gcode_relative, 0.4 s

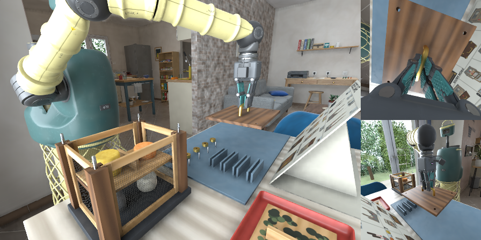R 855 123 194, 1 0 -100, 98 -18 1, 11. Base. Camera 970 -546 328, -49 82 -29, 86 50 -3

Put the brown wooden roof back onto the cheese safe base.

G91 G1 X-33.8 Y-77.6 Z47.3 A0.0 B0.0 C0.0 S0.0
